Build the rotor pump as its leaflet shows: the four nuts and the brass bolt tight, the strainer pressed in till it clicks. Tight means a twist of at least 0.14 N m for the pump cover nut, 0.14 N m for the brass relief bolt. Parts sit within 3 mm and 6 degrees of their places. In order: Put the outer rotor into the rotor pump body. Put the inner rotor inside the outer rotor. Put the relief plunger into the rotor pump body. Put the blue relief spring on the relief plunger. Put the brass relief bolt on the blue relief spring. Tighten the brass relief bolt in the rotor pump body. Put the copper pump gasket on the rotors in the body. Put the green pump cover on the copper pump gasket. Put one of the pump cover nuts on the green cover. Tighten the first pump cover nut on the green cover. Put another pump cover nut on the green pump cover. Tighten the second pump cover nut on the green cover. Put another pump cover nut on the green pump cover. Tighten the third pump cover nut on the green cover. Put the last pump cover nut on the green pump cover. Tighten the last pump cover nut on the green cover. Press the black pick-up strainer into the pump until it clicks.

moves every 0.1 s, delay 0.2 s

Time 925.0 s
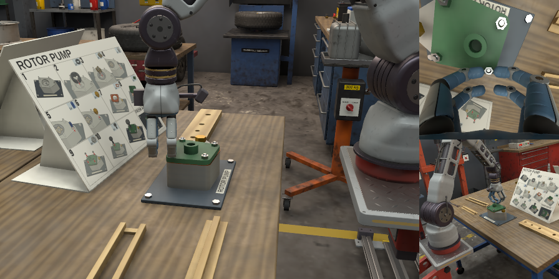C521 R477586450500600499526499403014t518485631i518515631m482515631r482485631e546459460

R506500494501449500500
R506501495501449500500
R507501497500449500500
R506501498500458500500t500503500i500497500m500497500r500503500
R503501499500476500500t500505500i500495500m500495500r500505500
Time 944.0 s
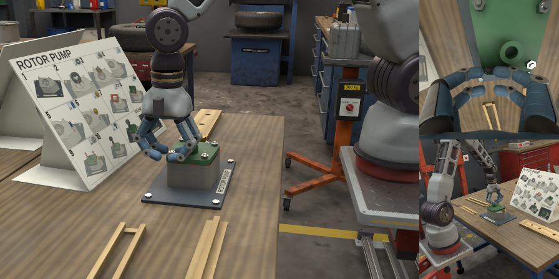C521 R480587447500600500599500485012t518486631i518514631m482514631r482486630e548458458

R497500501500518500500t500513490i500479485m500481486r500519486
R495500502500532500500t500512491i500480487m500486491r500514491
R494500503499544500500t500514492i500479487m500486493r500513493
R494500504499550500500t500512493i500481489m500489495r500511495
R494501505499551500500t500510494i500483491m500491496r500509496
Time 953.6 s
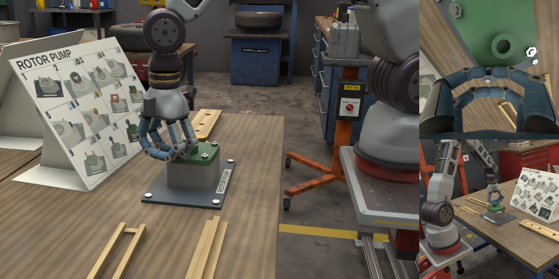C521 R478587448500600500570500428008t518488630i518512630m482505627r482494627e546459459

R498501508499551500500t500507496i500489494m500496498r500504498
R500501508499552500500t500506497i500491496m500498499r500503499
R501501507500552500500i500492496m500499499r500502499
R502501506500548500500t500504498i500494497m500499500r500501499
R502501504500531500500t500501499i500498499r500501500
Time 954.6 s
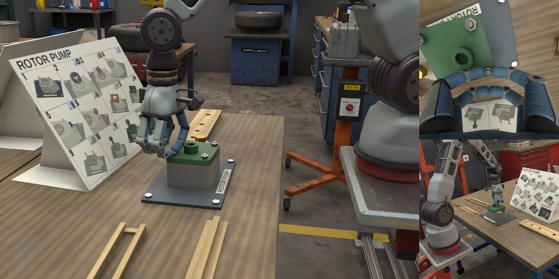C521 R477587453500600500463500407010t518487630i518513630m482507628r482492628e545459461

R500500492500450501500t500497500i500502500
R501500492500449501500i500501500
R502500492501449500500t500501500m500503501r500496501
R503500493501449500500m500504502r500496501
R505500494501449500500m500504502r500496501
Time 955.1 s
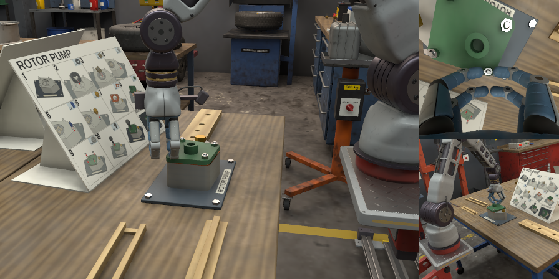C521 R477587450500600500536500407015t518483630i518515630m482510628r482490628e545459459

R506500495500449500500m500503502r500497501
R506500496500449500500r500498501
R507500497500452500500r500499501
R505500498501469500500
R502500500500487500500
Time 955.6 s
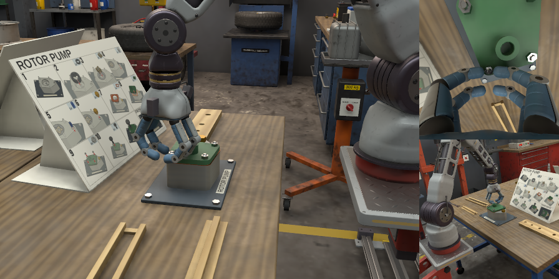C521 R480587447500600500595500470014t518485630i518515630m482514630r482486630e547458458

R500500500
hold
hold
hold
Rt500504500i500497500m500497500r500503500
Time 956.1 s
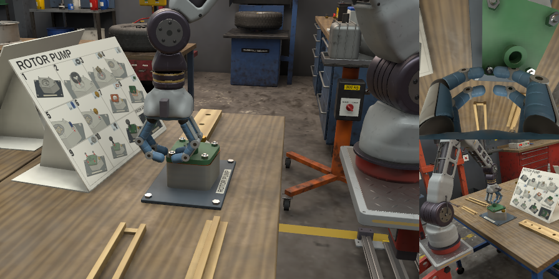C521 R481587447500600500599500489014t518485630i518515630m482514630r482485630e547458458

R500501501501501500500t500502499i500498499m500498499r500502499
R499501501501508500500t500506497i500490495m500490495r500510495
R497500501500518500500t500511493i500482489m500483489r500517489
R495500502499533500500t500514491i500478485m500480486r500520486
R494500503499544500500m500485490r500515490
R494500504500550500500t500515491i500477485m500484491r500516491
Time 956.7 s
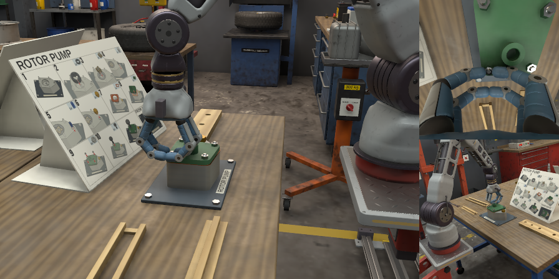C521 R479587447500600500590500457009t518488630i518513630m482506626r482493626e547458458

R494500505500551500500t500514492i500479487m500486492r500514492
R496500506499551500500t500512492i500481488m500488493r500512493
R497501507499551500500t500511493i500484490m500491494r500509494
R498501508499551500500t500509495i500487493m500493496r500507496
R499501508500551500500t500507496i500489494m500495497r500505497
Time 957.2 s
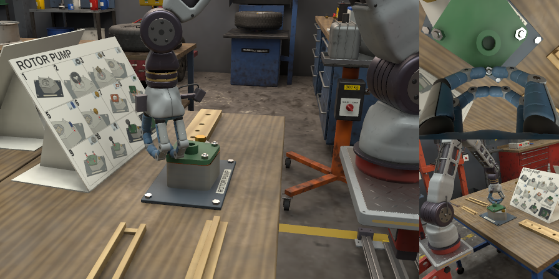C521 R477587450500600500523500403008t518488630i518512630m482506627r482494628e545459460

R501501507500551500500i500490495m500497498r500504498
R502501506500548500500t500505498i500493497m500498499r500502499
R502501504500531500500t500502499i500498499m500499500r500501500
Rt500500499i500501500m500499500r500499500
R500500499500494500500t500499500m500501500
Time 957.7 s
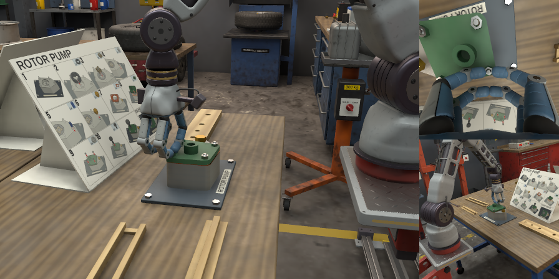C521 R477587453501600500455500411008t518488631i518512630m482506628r482493628e545459461

R499500497500482500500t500499500i500502500
R499500494500468500500t500499500i500502500m500502499r500499499
R499500493500456500500t500497500i500503500m500503500r500497500
R500500492500450501500t500497500i500502500
R500500492500449501500i500501500
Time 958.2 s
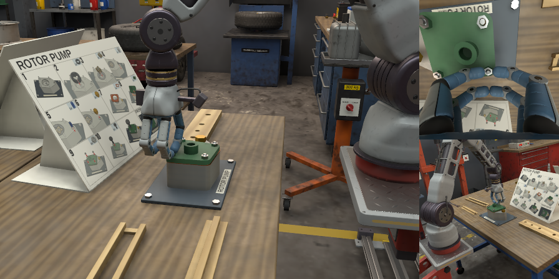C521 R477587451501600500492500400013t518485630i518515630m482508628r482491628e545459460

R502500492501449500500t500501500m500504501r500497501
R503500493501449500500m500504502r500496502
R505500494501449500500m500504502
R506500496500449500500
R507500496500449500500r500499501
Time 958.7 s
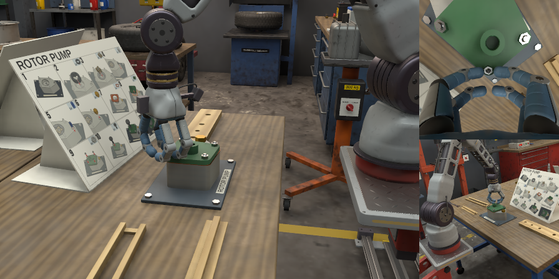C521 R478587448500600500573500432015t518485630i518515630m482513630r482487630e546459459

R507500497500452500500t500502500i500498500m500499501r500501501
R505500498501469500500t500505500i500495500m500496500r500504500
R502501500m500496500r500504500
R499501500500506500500t500502499i500496498m500496498r500504498
R497501501499518500500t500502498i500496497m500497498r500503498
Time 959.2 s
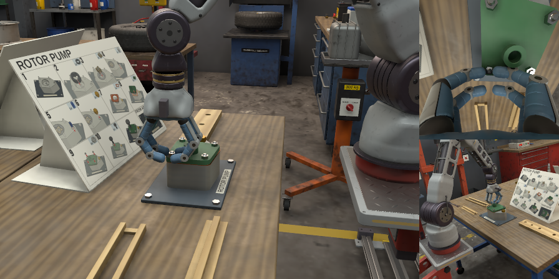C521 R481587447500600501599500488009t518488631i518513631m482511630r482489630e548458458

R495501502499533500500t500504498i500494497m500496498r500504498
R494500503500544500500
R494501505500550500500
R495501506499551500500t501504498i500493497m500498499r500502499
R496501507499551500500t501505497m500497499r500503499
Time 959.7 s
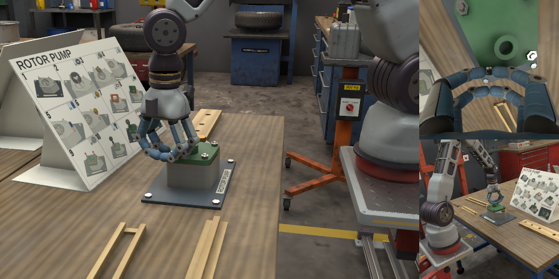C521 R478587448500600501570500429009t518488631i518513630m482507628r482493628e546459459

R497501507499551500500t500506496i500492496m500497498r500503498
R499501508499552500500i500491496m500496498r500504498
R500501508499552500500t500507496i500491495
R502501508500551500500t500508496i500490495m500495498r500505498
R503501507500548500500t500506497i500492496m500496498r500504498
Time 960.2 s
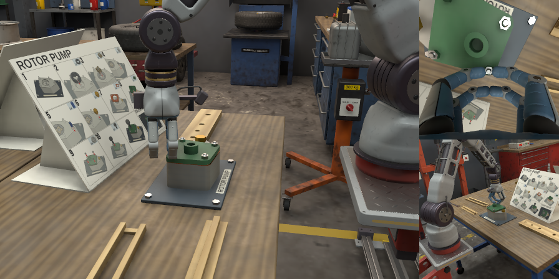C521 R476587452500600500487500401009t518488631i518513630m482506628r482494628e545459460

R503500504500531500500t500502499i500497499m500499499r500501499
R501500501500511500500t500499500i500501500m500501500r500499500
R500500498500494500500
R499501497500482500500t500499500i500502500m500501500r500499500
R499500495500468500500t500498500i500502500m500501500r500499500
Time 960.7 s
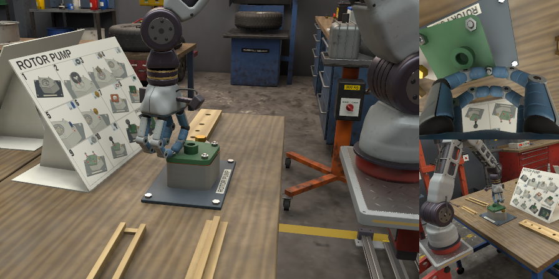C521 R477587453500600500456500410010t518487631i518513630m482507628r482493628e545459461

R499500493500456500500t500497500i500502500m500502500r500498500
R500500492500450500500i500501500
R501500492501449500500t500499500m500505501r500495501
R502500492501449501500t500501500
R504500493500449500500m500504502r500496502
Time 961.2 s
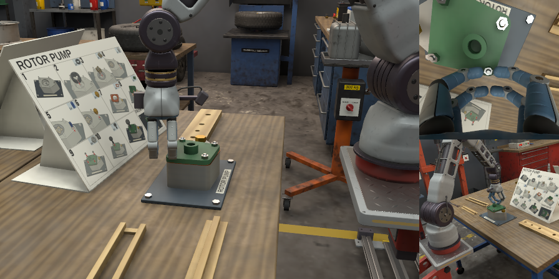C521 R477587450501600500528500404015t518484631i518515630m482510629r482490629e545459460

R505500495500449500500m500503501r500497501
R505500495500449500500m500502501r500498501
R506500496501449500500
R507500497501452500500
R505500498500469500500
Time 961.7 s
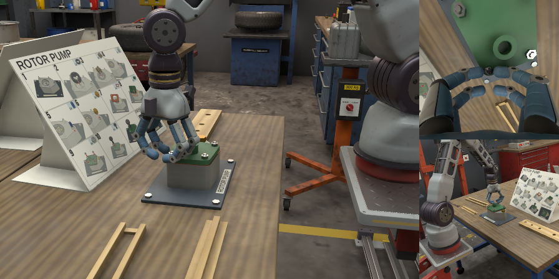C521 R479587447500600500593500462014t518485631i518515630m482515630r482485630e547458458

hold
R500500500500498500500
hold
hold
Rt500503500i500498500m500498500r500502500
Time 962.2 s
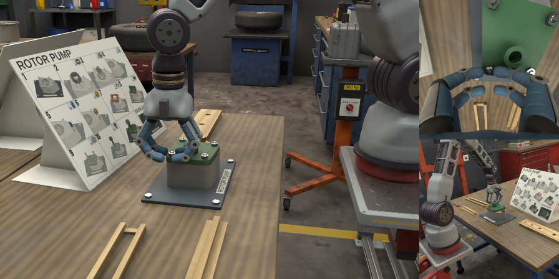C521 R481587447500600500599500489014t518485631i518515630m482515630r482485630e547458458

R500501500500501500500t500505500i500495500m500495500r500505500
R499501501500508500500
R497500501500518500500t500502498i500495498m500496498r500504498
R495501502499532500500i500496497
R494501503499544500500t500504498i500494497m500497498r500503498
R494501504499550500500m500497499
